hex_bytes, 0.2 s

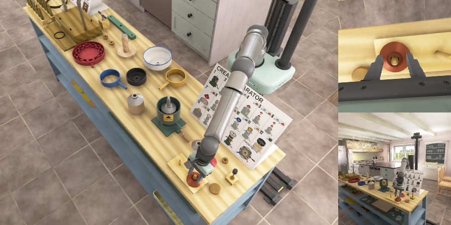R 120 1193 539, -20 97 -16, -62 0 78, 46. Base. Camera 2049, 0 80 60, 100 0 0

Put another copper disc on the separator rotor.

7F17FF83D80080080093D800800800
